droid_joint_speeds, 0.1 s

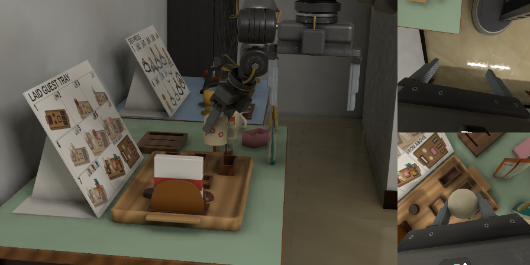R joints 103 16 -124 113 -75 -25 36, 548 -221 131, 44 -25 -86, -50 -87 0, 56. L joints 143 50 -122 140 -72 29 -104, 360 321 323, 0 0 -100, -99 15 0, 110. Torso joints 741. Base. Camera 439 1334 546, 9 -96 -27, -99 -10 2

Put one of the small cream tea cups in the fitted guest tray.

[-0.08, -0.51, 0.00, -0.31, 0.05, 0.13, 0.11, 0.54, 0.01, 0.00, 0.00, 0.01, 0.00, 0.00, 0.01, 0.00, 0.000, 0.000, 0.000, 0.00]
